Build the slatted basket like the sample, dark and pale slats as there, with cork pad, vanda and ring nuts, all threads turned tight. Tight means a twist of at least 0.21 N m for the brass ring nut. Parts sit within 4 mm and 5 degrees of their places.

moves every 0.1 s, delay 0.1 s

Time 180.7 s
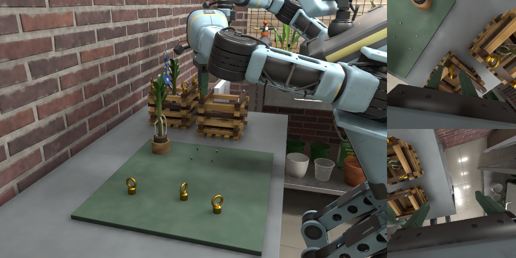C521 R531537594500600500529500596110e601506616 L508568513500600500480500598039e522526438

L500500500500443500500
L500501500500440500500
L500500500500440500500e503490499
L500499500500441500500
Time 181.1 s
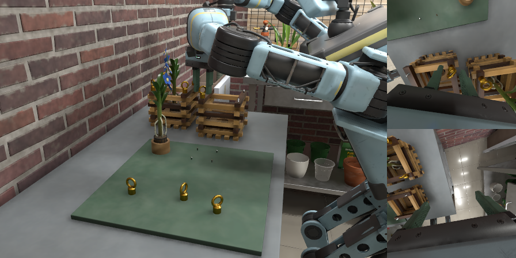C521 R531537594500600500529500596110e601506616 L508568513500600500416500555039e522523438

L500499500500441501500
L500500500500441501500
L500501500500441500500
L500500500501441500500e503491499
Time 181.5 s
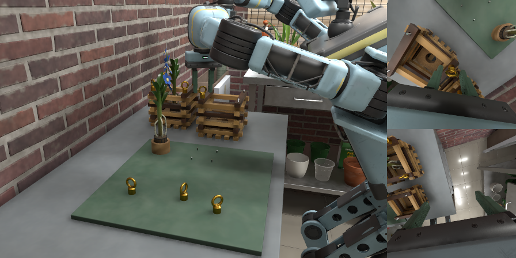C521 R531537594500600500529500596110e601506615 L508568513500600500405499469039e523519437

L500500500500440500500
L500500500500441500487
L500500500500441500500e505488500
L500499500500444500464
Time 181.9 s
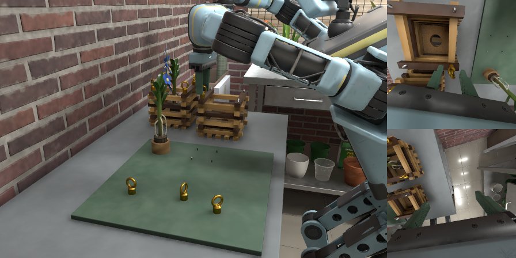C521 R531537594500600500529500596110e601506615 L508568513500600500464500407036e525516437

L500499500500465500500
hold
hold
hold
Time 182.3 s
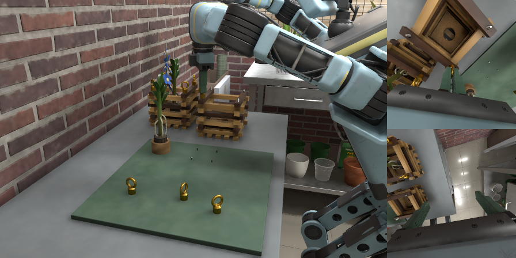C521 R531537594500600500529500596110e601506616 L508568513500600500517500402006e526512438

hold
L500501500500525500500
L500502500500550500500
L500502500500558500500
L500502500500559500500
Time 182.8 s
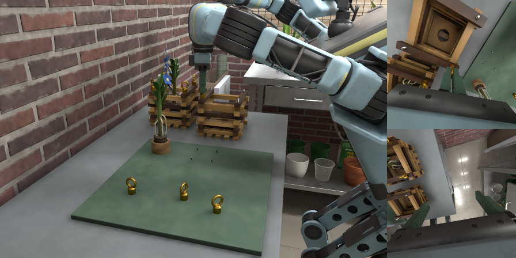C521 R531537594500600500529500596110e601506616 L508568513500600500481500402005e525515437

L500502500500560500500e497508499
L500502500500560500500
L500502500500560500500
L500502500500561500500
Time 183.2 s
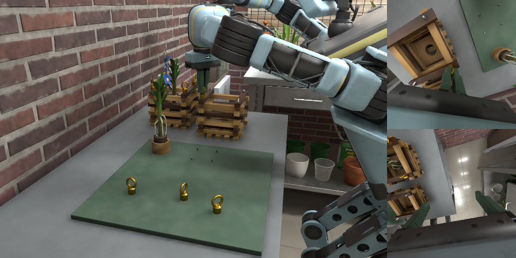C521 R531537594500600500529500596110e601506616 L508568513500600500412500453005e524518437

L500502500500560500500
L500502500500560500500e498506500
L500502500500560500500
L500502500499560500500
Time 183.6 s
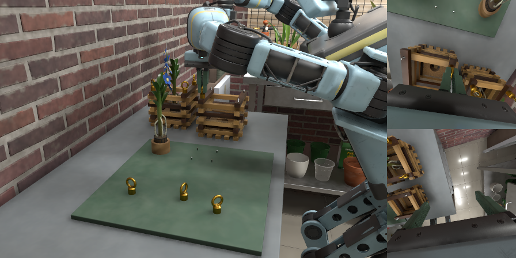C521 R531537594500600500529500596110e601506616 L508568513500600500404500529005e523522437

L500502500499560500500
L500501500500556500534
L500501500500535500500
L500501500499513500500
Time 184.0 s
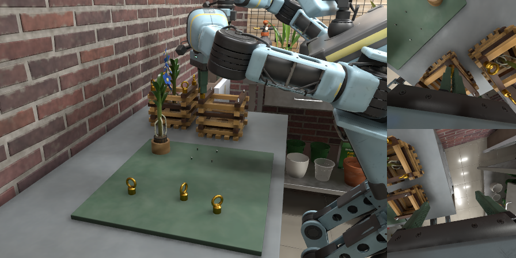C521 R531537594500600500529500596110e601506616 L508568513500600500463500593005e522526438

L501500500
hold
hold
L499500500500495500500
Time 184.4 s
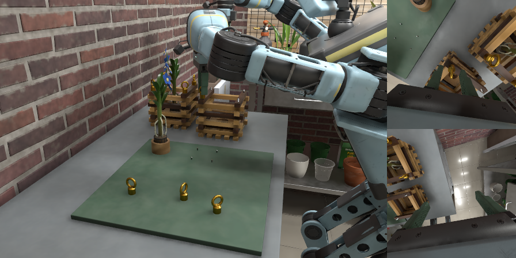C521 R531537594500600500529500596110e601506616 L508568513500600500483500599039e521526438

L499500500500475500500e502493498
L500500500501453500500
L501499500501443500500
L500500500500441500500
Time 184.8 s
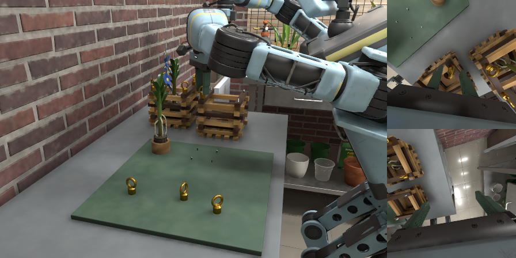C521 R531537594500600500529500596110e601506616 L508568513500600500449500586039e522524438

L500500500500441500500
L500500500500440500500
L500500500500440500500e503490500
L500500500500441500500
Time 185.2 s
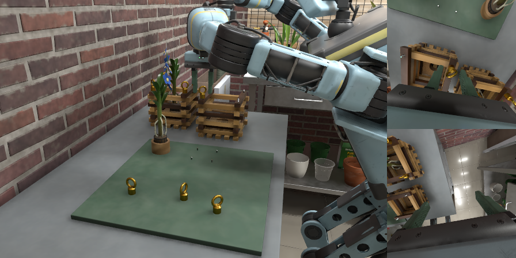C521 R531537594500600500529500596110e601506616 L508568513500600500401500514039e523522437

L500500500500441501500
L500500500500440500500
L500500500500441500500e504489501
L500500500500440500487
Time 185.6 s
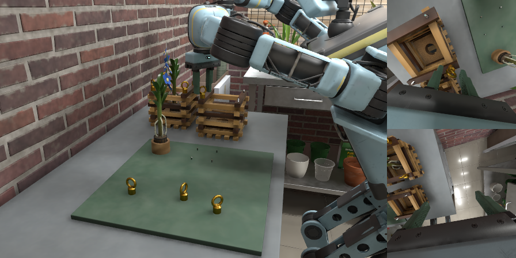C521 R531537594500600500529500596110e601506616 L508568513500600500420500440039e524518437

L500499500500441500500
L500500500500445500469
L500500500500466501500
L500500500500488500500
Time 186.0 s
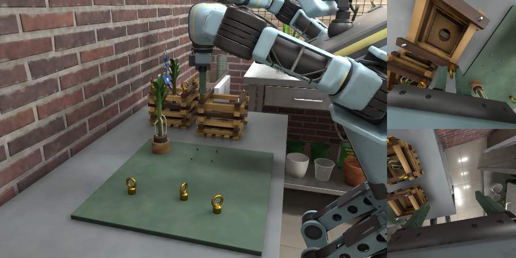C521 R531537594500600500529500596110e601506616 L508568513500600500507500400013e526514437

hold
L500500500500504500500
L500501500500525500500
L500501500500548500500
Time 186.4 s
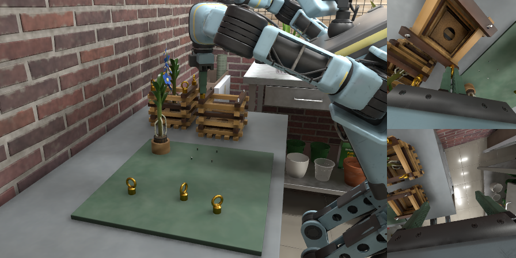C521 R531537594500600500529500596110e601506616 L508568513500600500517500401006e526513437

L500501500500558500500e497507500
L500501500500559500500
L500501500500560500500
L500501500500560500500
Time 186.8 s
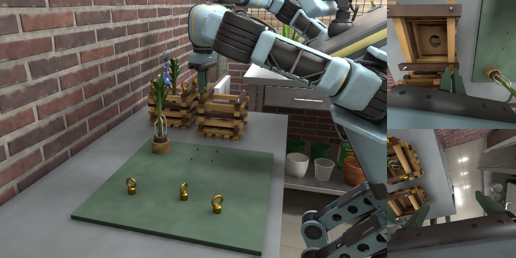C521 R531537594500600500529500596110e601506616 L508568513500600500441500420005e524517437

L500501500500559500500
L500501500499559500500
L500501500499559500500e498507501
L500501500499559500500
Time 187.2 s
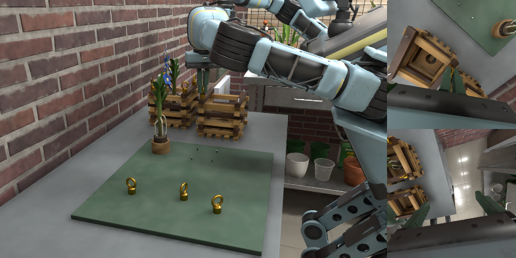C521 R531537594500600500529500596110e601506616 L508568513500600500400500497005e523521437

L500502500499560500500
L500501500499559500500e499505500
L500501500499560500500
L500501500499556500500
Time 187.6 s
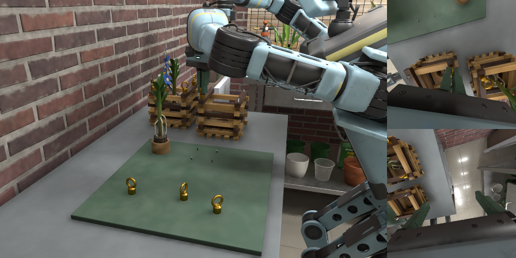C521 R531537594500600500529500596110e601506616 L508568513500600500435500576005e522524437

L500500500500535500500
L500500500500512500500
hold
hold
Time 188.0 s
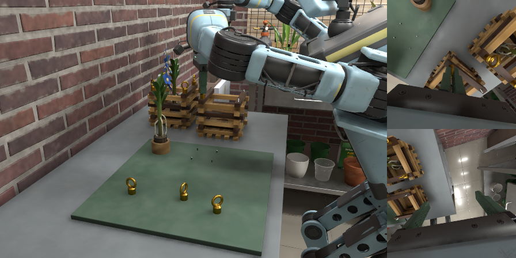C521 R531537594500600500529500596110e601506616 L508568513500600500483500598005e522526438

L500500500500500500534
hold
hold
hold
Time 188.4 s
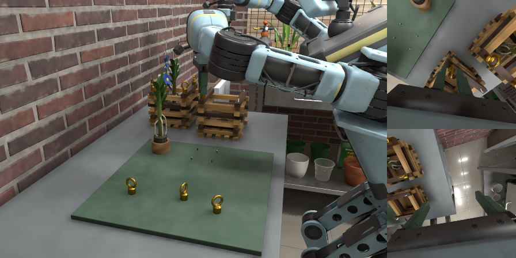C521 R531537594500600500529500596110e601506616 L508568513500600500483500599032e522526438

hold
hold
L500500500500486500500
L500500500500463500500
L500500500500447500500e502492500
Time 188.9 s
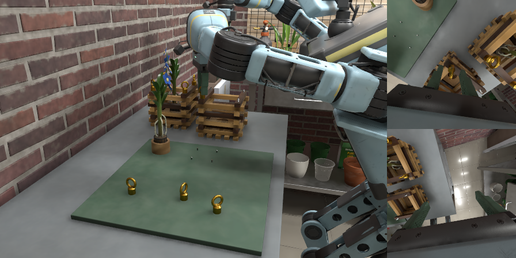C521 R531537594500600500529500596110e601506616 L508568513500600500475500597039e522526438

L500500500500441500500
L500500500500440500500
L500500500500441500500
L500500500500441501500e503490499
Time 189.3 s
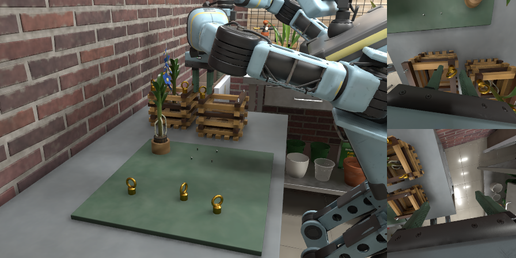C521 R531537594500600500529500596110e601506616 L508568513500600500411500545039e522523437

L500500500500440501500
L500500500500441500500
L500500500500440500500
L500499500500440500500e504489500
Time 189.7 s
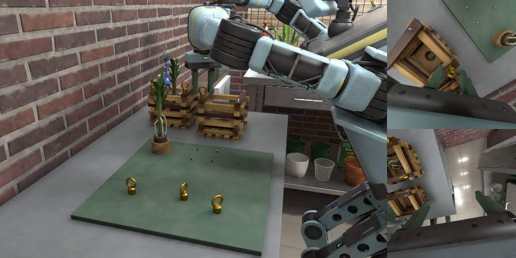C521 R531537594500600500529500596110e601506616 L508568513500600500409500459039e523519437

L500500500501441500500
L500500500500440501487
L500500500500441500500
L500500500500454500467
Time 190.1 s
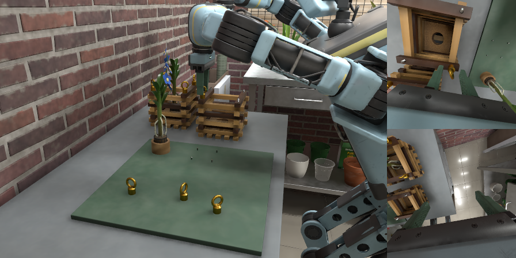C521 R531537594500600500529500596110e601506616 L508568513500600500476500403033e525515437

L500500500500478500500
hold
L500500500500500500500
L500500500500513500500
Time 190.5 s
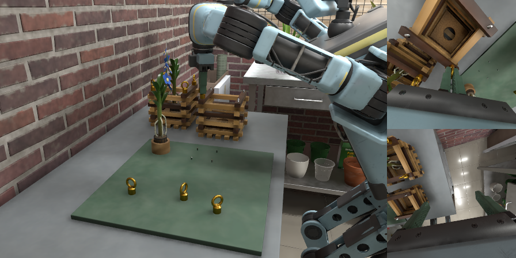C521 R531537594500600500529500596110e601506616 L508568513500600500517500402006e526513437

L500501500500537500500e498504500
L500501500500554500500
L500501500500559500500
L500501500500559500500
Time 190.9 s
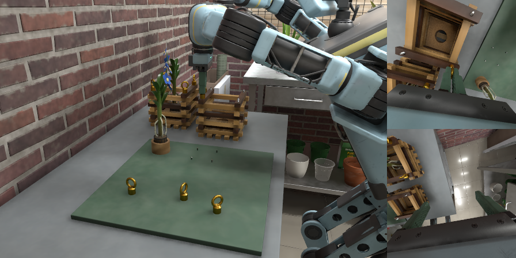C521 R531537594500600500529500596110e602506616 L508568513500600500470500405005e525515437

L500501500500559500500
L500501500500560500500e498506500
L500501500499559500500
L500501500499559500500
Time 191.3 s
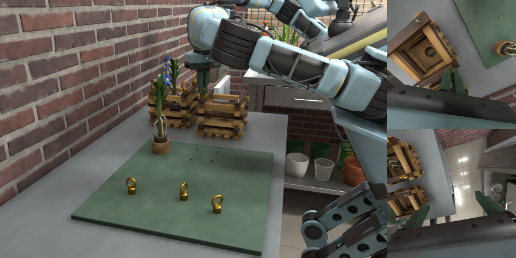C521 R531537594500600500529500596110e601506616 L508568513500600500407500464005e523519437

L500501500499560500500
L500501500499560500500
L500501500499560500500
L500501500499559500500e499505500
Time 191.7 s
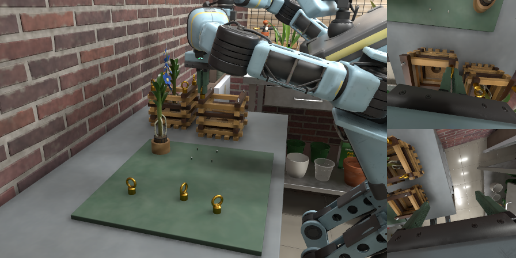C521 R531537594500600500529500596110e601506616 L508568513500600500414500551005e522523437

L500501500499560500500
L500500500500546500534
L500500500500522500500
hold
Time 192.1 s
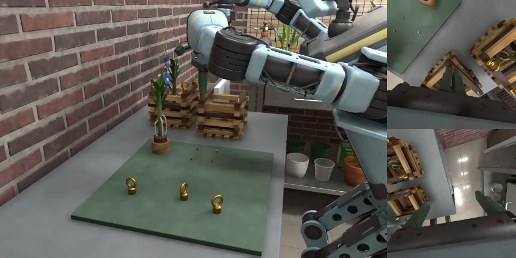C521 R531537594500600500529500596110e601506616 L508568513500600500478500597006e522526437

hold
hold
hold
L500500500500487500500
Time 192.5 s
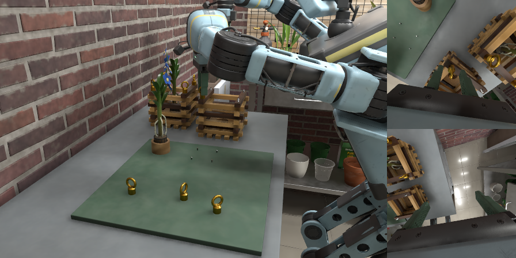C521 R531537594500600500529500596110e601506616 L508568513500600500483500598039e521526438

L500500500500463500500
L500500500500446500500
L500500500500441500500e502492500
L500500500500440500500
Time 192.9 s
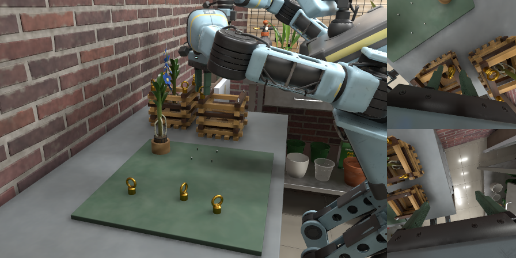C521 R531537594500600500529500596110e601506616 L508568513500600500440500580039e522525438

L500500500500441500500
L500500500500441500500e503490499
L500500500500441501500
L500499500500441501500
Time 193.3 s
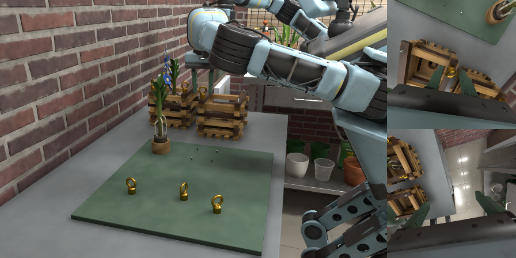C521 R531537594500600500529500596110e601506616 L508569513500600500400500502039e523521437

L500500500500441500500
L500500500501440500500
L500500500500440500500e504489500
L500500500500440500487
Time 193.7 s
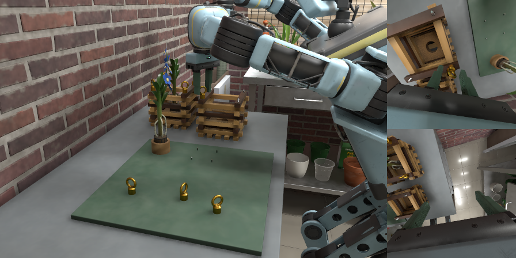C521 R531537594500600500529500596110e601506616 L508568513500600500436500423039e524518437

L500500501500440500500
L500500500500454500462
L500499500500478500500
L500500500500495500500
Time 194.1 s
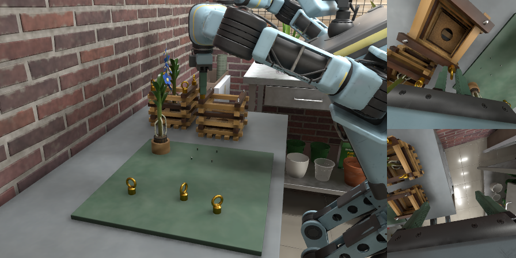C521 R531537594500600500529500596110e601506616 L508568513500600500513500401013e526514437

hold
hold
hold
L500501500500525500500
L500501500500550500500e497508498
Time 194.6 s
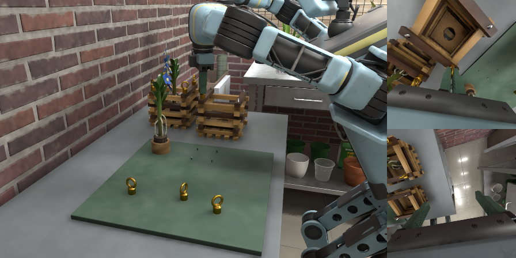C521 R531537594500600500529500596110e601506616 L508568513500600500513500401005e526514438

L500502500500559500500
L500502500500559500500
L500502500500559500500
L500502500500560500500e497508501
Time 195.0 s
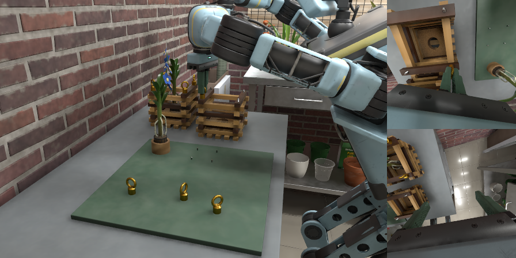C521 R531537594500600500529500596110e601506616 L508568513500600500432500426005e524518437

L500502500500560500500
L500502500500560500500
L500502500499560500500
L500502500499560500500e498507502
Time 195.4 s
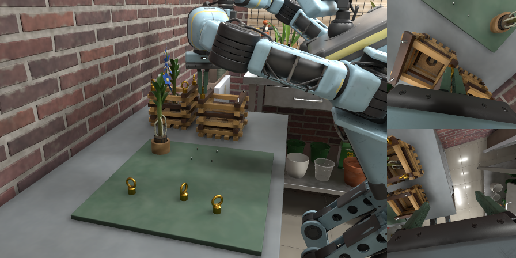C521 R531537594500600500529500596110e601506616 L508568513500600500400500507005e523521437

L500502500500560500500
L500502500499560500500
L500501500499560500500
L500501500500556500534e499503501
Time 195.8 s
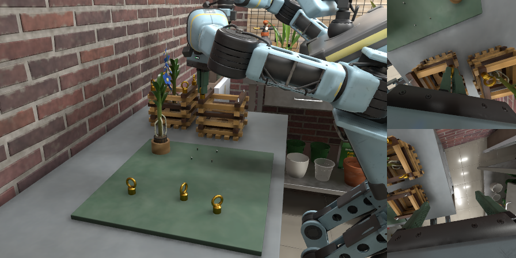C521 R531537594500600500529500596110e601506616 L508568513500600500444500583005e522525438

L500501500500535500500
hold
L500500500500502500500
hold
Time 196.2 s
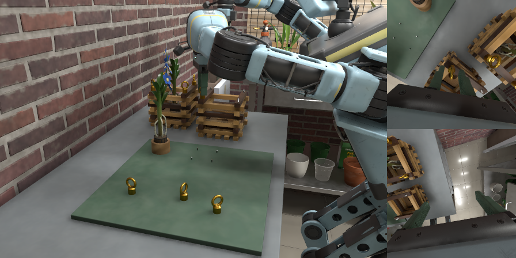C521 R531537594500600500529500596110e601506616 L508569513500600500483500598034e522526438

hold
L500500500500496500500
L500500500500475500500
L500500500500453500500
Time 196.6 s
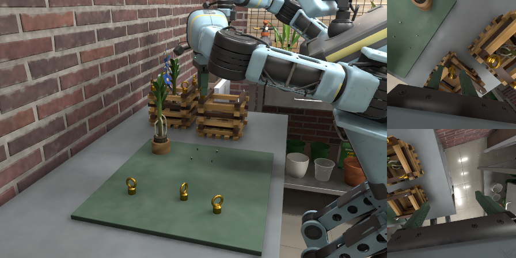C521 R531537594500600500529500596110e601506616 L508569513500600500481500598039e522526437

L500500500500443500500
L500500500500440500500
L500500500500440500500
L500500500500441500500e503490499
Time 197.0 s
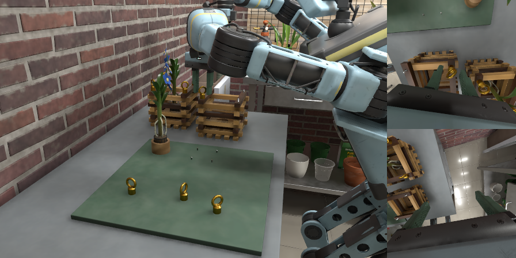C521 R531537594500600500529500596110e601506616 L508569513500600500411500546039e522524437

L500500500500441500500
L500500500500440500500
L500500500500440500500
L500500500500441500500
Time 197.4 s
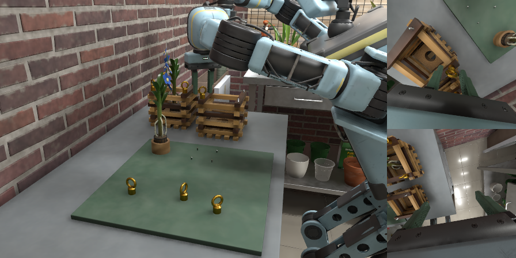C521 R531537594500600500529500596110e601506616 L508569513500600500409500459039e523520437

L500499500500441501500e504489499
L500500500500440501487
L501500500500440500500
L500500500500445500462e504490502
